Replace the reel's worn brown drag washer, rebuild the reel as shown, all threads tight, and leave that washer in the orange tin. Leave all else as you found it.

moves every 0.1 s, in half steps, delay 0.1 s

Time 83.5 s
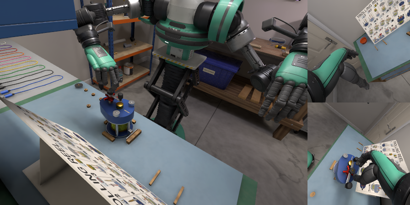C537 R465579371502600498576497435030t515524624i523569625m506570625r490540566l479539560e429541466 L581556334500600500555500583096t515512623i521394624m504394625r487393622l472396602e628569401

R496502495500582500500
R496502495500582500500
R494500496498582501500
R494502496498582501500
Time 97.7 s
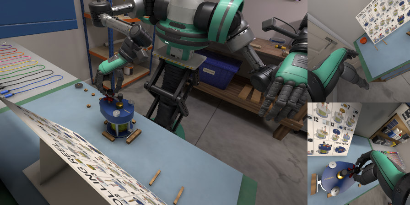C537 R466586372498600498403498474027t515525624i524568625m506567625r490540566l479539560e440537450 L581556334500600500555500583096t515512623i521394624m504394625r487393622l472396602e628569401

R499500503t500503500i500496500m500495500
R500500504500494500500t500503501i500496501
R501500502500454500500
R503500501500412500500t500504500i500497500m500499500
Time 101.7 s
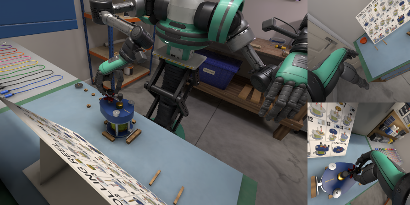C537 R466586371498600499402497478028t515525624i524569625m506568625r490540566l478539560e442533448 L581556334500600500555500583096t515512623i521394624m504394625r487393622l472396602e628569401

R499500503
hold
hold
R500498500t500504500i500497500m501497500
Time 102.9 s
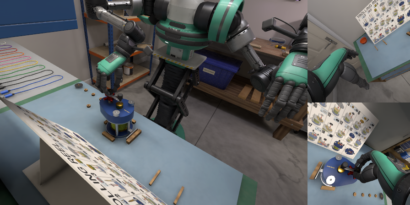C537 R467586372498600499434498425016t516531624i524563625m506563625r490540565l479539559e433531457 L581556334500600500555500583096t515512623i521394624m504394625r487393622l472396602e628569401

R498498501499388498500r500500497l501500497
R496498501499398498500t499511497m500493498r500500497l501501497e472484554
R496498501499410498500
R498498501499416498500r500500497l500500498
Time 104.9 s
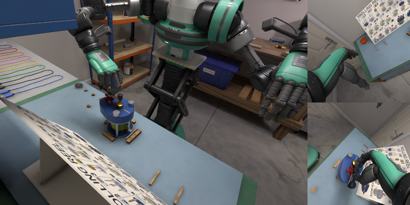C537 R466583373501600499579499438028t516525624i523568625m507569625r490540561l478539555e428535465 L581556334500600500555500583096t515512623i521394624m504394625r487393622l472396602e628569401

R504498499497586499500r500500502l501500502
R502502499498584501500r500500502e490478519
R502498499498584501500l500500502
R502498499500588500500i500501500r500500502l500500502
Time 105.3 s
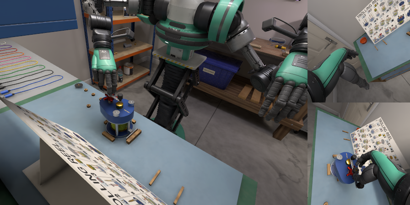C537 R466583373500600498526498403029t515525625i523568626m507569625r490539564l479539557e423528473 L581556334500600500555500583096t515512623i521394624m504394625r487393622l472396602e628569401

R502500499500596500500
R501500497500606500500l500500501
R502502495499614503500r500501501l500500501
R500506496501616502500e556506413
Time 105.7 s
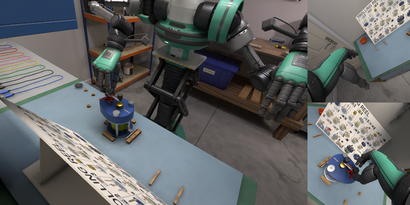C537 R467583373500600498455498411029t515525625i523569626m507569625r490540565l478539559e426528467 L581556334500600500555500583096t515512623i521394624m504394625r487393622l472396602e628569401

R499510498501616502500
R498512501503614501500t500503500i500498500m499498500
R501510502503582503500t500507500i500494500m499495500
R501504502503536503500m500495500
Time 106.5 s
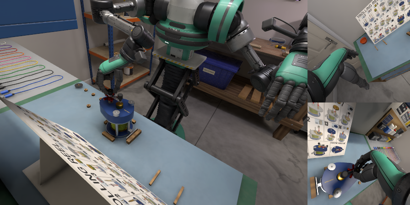C537 R466586372497600499403497477017t516531625i523562625m506565625r490540566l478539560e443533447 L581556334500600500555500583096t515512623i521394624m504394625r487393622l472396602e628569401

R501500504502394499500t500511497m500495498
R500498504502386499500t500511497i499496499m500494498r500500497l501501497e434486584
R497498503500384500500t499510497r499500497
R497498503499384498500t498510497l500500498e454492579
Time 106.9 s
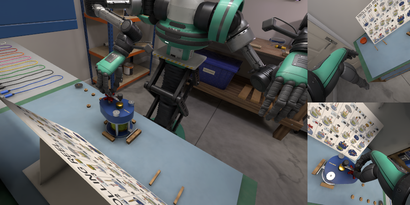C537 R467586372498600499446498416013t517534624i523560625m506564625r491540562l479540556e431529460 L581556334500600500555500583096t515512623i521394624m504394625r487393622l472396602e628569401

R496498501499394498500r500500497l500500498e468486560
R496498501499408498500l500500498
R496498500499416498500t497510497r500501497l500501498
R496498500499418498500
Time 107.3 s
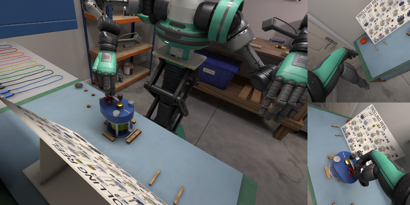C537 R467586373499600499517499401013t517533624i523560625m506563625r490540559l479540553e424527472 L581556334500600500555500583096t515512623i521394624m504394625r487393622l472396602e628569401

R496498500499420496500r500501498l500501498
R497498499499418496500
R497498499499408498500e526552457
R497498499499396498500t496510496r499501499
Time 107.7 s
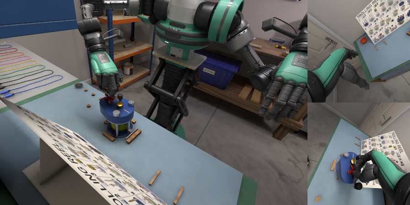C537 R466585373501600498563498423013t517533624i523560625m506563625r490541557l478541552e425532471 L581556334500600500555501583096t515512623i521394624m504394625r487393622l472396602e628569401

R499498498501390497500
R501498497501392497500t497508498i500497499m500496499
R504498499499426498500t499503500i500499500m500498500r501500500
R504498499499470498500t501500500i500501500m500501500
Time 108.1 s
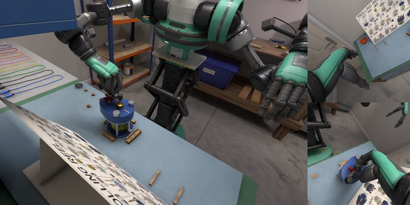C537 R465585373502600500600498495014t517532624i523560625m506563625r490542556l478542551e436538455 L581556334500600500555500583096t515512623i521394624m504394625r487393622l472396602e628569401

Rt500500499i500502500m500502500
R503498501500504500500t500499500i500503500m500503500
R502492499501542502500t499499500i500503500m500503500e467496537
R501486497501584502500t499495500i500505500m500505500r500499501l500500501e440494576
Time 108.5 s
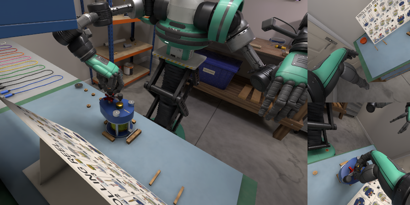C537 R466585373502600499600498497019t518530625i523562625m506566625r491542556l478542551e439537452 L581556334500600500555500583096t515512623i521394624m504394625r487393622l472396602e628569401

R500484500500604500500t498495499i500505500m500503500r499500503l500499504e436490588
R500490504499606498500m500501500r499499504l500499503e447486583
R501494502497600499500i500502501r500499507l501498505e462476567
R502496499497592499500t499500500r500499505l500500503
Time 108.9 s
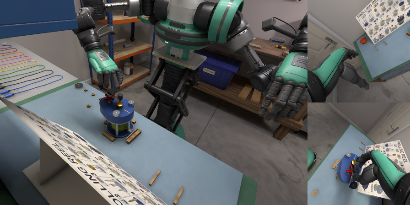C537 R466583373501600499571499430028t516525624i523567625m506569625r490541560l478540554e427535467 L581556334500600500555500583096t515512623i521394624m504394625r487393622l472396602e628569401

R504498499497586499500i500501500r500500504l500500503
R504500499498586501500l500500502
R502500499500588500500r500500502
R502500499500592500500r500500501
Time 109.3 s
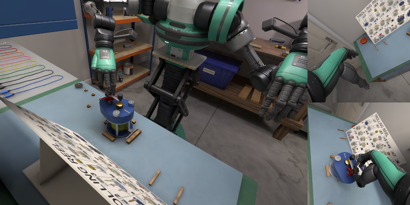C537 R466583373500600498523498403029t515525624i523568625m506569625r490540565l478540558e423530473 L581556334500600500555500583096t515512623i521394624m504394625r487393622l472396602e628569401

R501500497501604502500
R501502497499612503500l501499501
R503504497499614503500
R501508497501616502500e564514412
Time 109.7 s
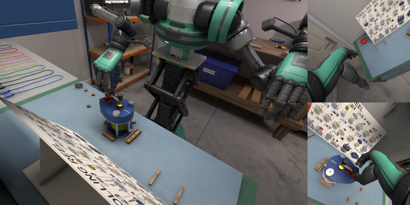C537 R466583372499600497443497418029t515525624i523569625m506569625r490540566l479539559e428530464 L581556334500600500555500583096t515512623i521394624m504394625r487393622l472396602e628569401

R499512498503616501500e574516415
R498512501503594501500e566518433
R501506502503550501500
hold
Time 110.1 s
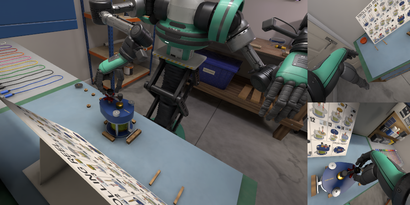C537 R466585372498600498404498473029t515525624i523569625m506569625r490540566l479539560e441534448 L581556334500600500555500583096t515512623i521394624m504394625r487393622l472396602e628568401

hold
R499500503
hold
Rt500501500i500499500m500498500
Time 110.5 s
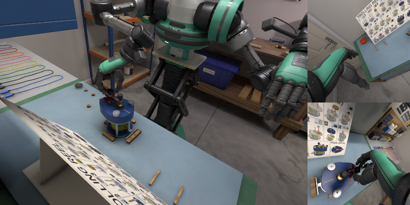C537 R466585372498600499402498479029t515525624i523569625m506569625r490540566l479539560e443535447 L581556334500600500555500583096t515512623i521394624m504394625r487393622l472396602e628569401

R500502500501500502500t500504500i500496500m500495500
R498502501
Rt500503500i500496500m500495500
R499500503500494500500t500503500i500496500m500496500
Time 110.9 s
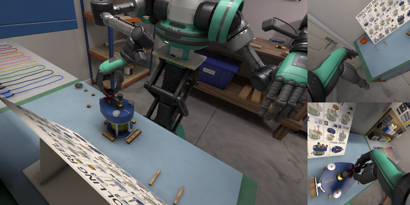C537 R466586372497600500402497479022t515528624i523566625m506564625r490540566l479539560e443535447 L581556334500600500555500583096t515512623i521394624m504394625r487393622l472396602e628569401

R501500502500458500500i500496500
R501500502500414500500t500499500i500499500m500499500
R501500502500390500500t500503499m500498499r500500499l500500499e431482577
R501498504499386498500t500507498i500498499m500496498r500500497l500500498
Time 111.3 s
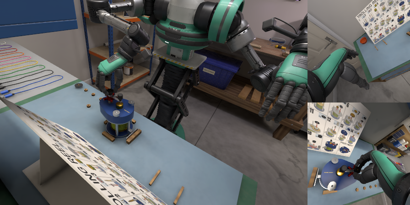C537 R466586372497600499419497441018t515529624i523563625m506562625r490540566l479539560e437534453 L581556334500600500555500583096t515512623i521394624m504394625r487393622l472396602e628569401

R501498504499386498500t501512497i499495498m500494497l501500497e445488584
R501498502499388498500t500510497r500500497
R501498502499398498500i499495499m500493498r500500497l501500497e472482554
R501498502499410498500t499509498r500500497
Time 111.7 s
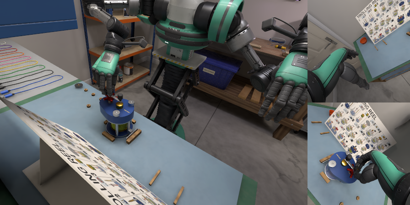C537 R466586373498600498489498401015t516532623i523562625m506562625r490540563l480539557e425531469 L581556334500600500555500583096t515512623i521394624m504394625r487393622l472396602e628569401

R501498502499418498500m499492497r500500497l500500498
R501498502500418496500r500500497l500500498
R501498502501418497500
R501498502501414497500r500501498l500501498
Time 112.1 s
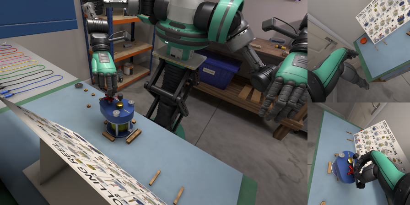C537 R466586373500600497548497413015t516532624i523562625m506562625r491540559l479539554e424530473 L581556334500600500555500583096t515512623i521394624m504394625r487393622l472396602e628569401

R499498503501404497500
R501498502501394497500
R501498502499388498500t499509497r499501499l500501499
R501498504499400498500t499506498i500497499m500495498
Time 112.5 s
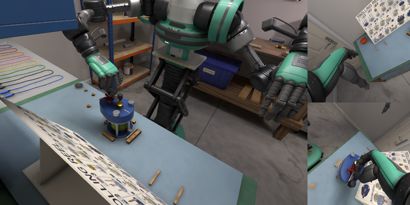C537 R466586373503600499594497466015t516532624i523561625m505562625r491541557l479540552e430537463 L581556334500600500555500583096t515512623i521394624m504394625r487393622l472396602e628569401

R501498504500442500500t500502500i500499500m500499500r500499500l500500501
R501498504501480502500t501500500i500502500m500501500r501499501l500499501
Rt501500500i500503500m500502500
R501496502501514502500t501499499i500504500m500503500
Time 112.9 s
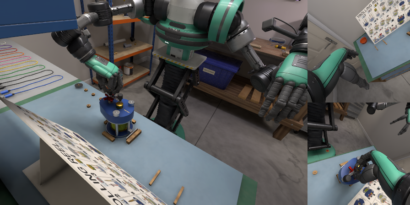C537 R466586373504600500600496502017t515529624i523562625m505562626r491540558l478540552e439537451 L581556334500600500555500583096t515512623i521394624m504394625r487393622l472396602e628569401

R499490498501556502500t500498500i500504501m500503500e456496552
R497486499501594502500t500496500i500505500m500505500r500500502l501500502e432490585
R498488501498608501500r499500503l501499502e435484592
R501492502497606499500t499498500m501503500r499499503l500499505e452478579
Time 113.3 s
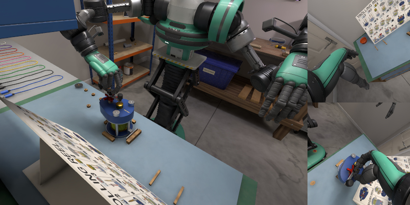C537 R466584373502600499590498457025t516527624i523567625m505567625r491540559l479540554e431536460 L581556334500600500555500583096t515512623i521394624m504394625r487393622l472396602e628569401

R503494501497596499500e467470558
R502498499498586501500r500500502l500500502
R502500499498582501500r500500502l501500502
R502498499498584501500r500500502e497488508
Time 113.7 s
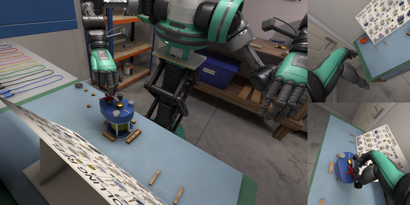C537 R466583373501600498542498410028t515525624i523568625m506569625r490540562l479539557e424530473 L581556334500600500555500583096t515512623i521394624m504394625r487393622l472396602e628569401

R502498499498588501500r500500502
R504498499498596501500r500500502l500501501
R503500497498606501500
R503502497499612503500r500501501e540502426
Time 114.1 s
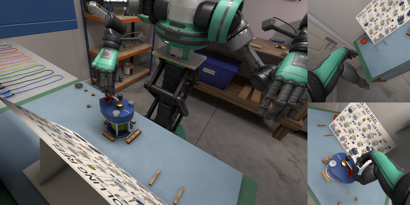C537 R466583373500600497477497403028t515525624i523568625m506569625r490539565l479539559e425529471 L581556334500600500555500583096t515512623i521394624m504394625r487393622l472396602e628568401

R501504497501614502500r500501501
R499508498501616502500
R499512498501616502500i500501501m500499500e576518414
R500512500503586501500t500504501i500496501m500495500
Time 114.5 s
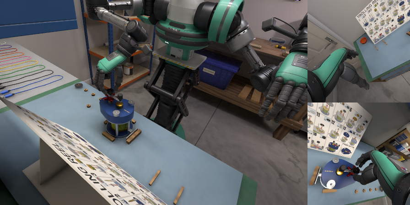C537 R466585372498600498412497453028t515525624i523568625m506569625r490540566l479539560e435531455 L581556334500600500555500583096t515512623i521394624m504394625r487393622l472396602e628569401

R501504502503540503500t500504500m500495500
Rt500505500i500494500m500494500
R499500503m500498500
R500500500500470500500t500505499i500497499m500498499r500500499
